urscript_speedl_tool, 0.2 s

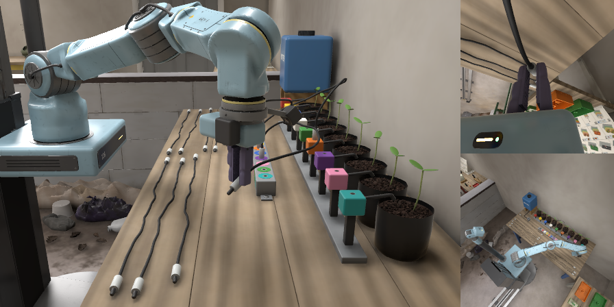R 17 227 580, -1 100 -1, 70 0 -71, 11. Base. Camera 359, 0 31 95, 100 1 0

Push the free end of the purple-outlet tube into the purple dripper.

speedl(in_tool([0.161, 0.019, -0.109, -0.06, 0.81, 0.58]), a=5)
rq_move(255)
set_base([0.000, 0.000, 0.00])
